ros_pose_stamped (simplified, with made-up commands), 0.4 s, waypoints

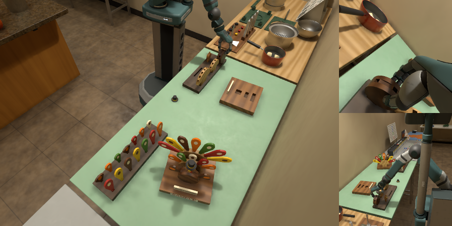R 204 558 107, 9 -1 -100, 15 99 0, 30, tips 15 22 124, 21 67 126, 4 67 126. Base. Camera 1380 740 920, -54 -26 -80, -45 89 1
pose: {position: {x: 0.2041, y: 0.5576, z: 0.1068}, orientation: {x: 0.077, y: 0.996, z: -0.003, w: 0.044}}
gripper: {position: 0.0302}
thumb: {thumb_x: 0.0150, thumb_y: 0.0219, thumb_z: 0.1243}
index: {index_x: 0.0210, index_y: 0.0671, index_z: 0.1256}
middle: {middle_x: 0.0042, middle_y: 0.0670, middle_z: 0.1257}
base: {forward: 0.0000, left: 0.0000, turn_left: 0.000}

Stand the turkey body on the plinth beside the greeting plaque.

pose: {position: {x: 0.2039, y: 0.5577, z: 0.1067}, orientation: {x: 0.076, y: 0.996, z: -0.003, w: 0.043}}
gripper: {position: 0.0133}
thumb: {thumb_x: 0.0167, thumb_y: 0.0425, thumb_z: 0.1192}
index: {index_x: 0.0210, index_y: 0.0560, index_z: 0.1225}
middle: {middle_x: 0.0042, middle_y: 0.0612, middle_z: 0.1235}
